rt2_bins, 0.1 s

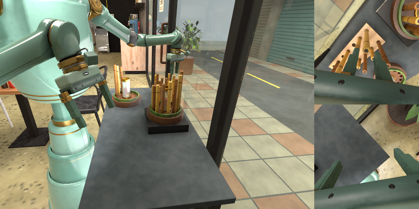R 417 -216 333, 40 0 -91, 0 -100 0, 110. L 411 540 264, -1 1 -100, -49 -87 0, 31. Base. Camera 721 -545 567, -33 84 -44, 93 38 3

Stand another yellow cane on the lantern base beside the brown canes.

0 128 128 128 128 128 128 0 128 128 128 128 128 128 182 128 128 128
